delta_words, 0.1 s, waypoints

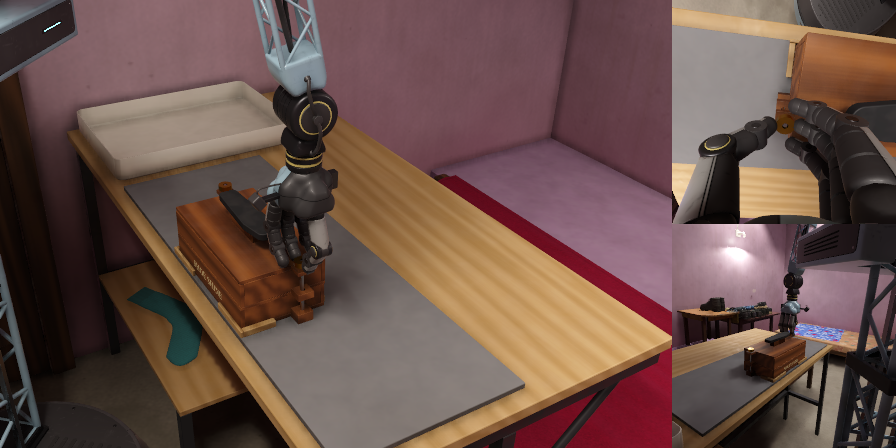R -47 742 1150, -2 100 2, -56 -3 83, 21, tips 0 -22 175, 30 14 176, 0 23 178, -30 13 176. Camera 891, 1 51 86, 100 -2 0

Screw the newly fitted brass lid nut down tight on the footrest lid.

R left 3 away 2 cw 54 close 14t500511496i500500500m500490497r500500500
